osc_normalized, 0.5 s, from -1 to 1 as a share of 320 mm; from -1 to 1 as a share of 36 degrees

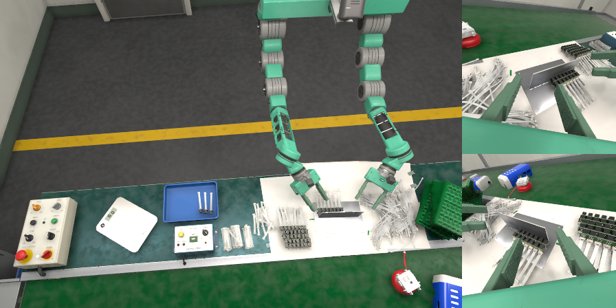R 799 -93 839, 68 53 -50, 61 -79 0, 62. L 801 89 840, 68 -54 -50, -62 -78 0, 62. Base. Camera 1172 -431 2018, -47 -1 -88, 3 100 -3

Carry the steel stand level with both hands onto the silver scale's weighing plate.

[0.101, 0.077, -0.098, 0.001, 0.004, -0.008, 0.09, 0.100, -0.078, -0.099, -0.009, 0.002, -0.018, 0.09, 0.000, 0.000, 0.000]
